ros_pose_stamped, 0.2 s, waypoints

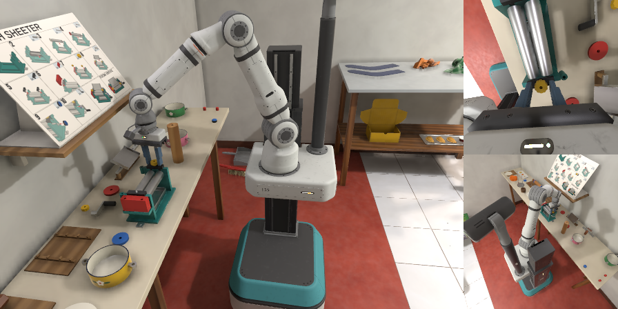R 273 -423 133, 0 1 -100, -11 -99 -1, 35. Base. Camera 1151 75 713, -84 -20 -51, -20 98 -6
pose: {position: {x: 0.2726, y: -0.4230, z: 0.1335}, orientation: {x: -0.999, y: 0.054, z: 0.000, w: 0.004}}
gripper: {position: 0.0346}
base: {forward: 0.0000, left: 0.0000, turn_left: 0.000}

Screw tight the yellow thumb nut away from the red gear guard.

pose: {position: {x: 0.2725, y: -0.4230, z: 0.1334}, orientation: {x: -0.975, y: -0.224, z: 0.000, w: 0.002}}
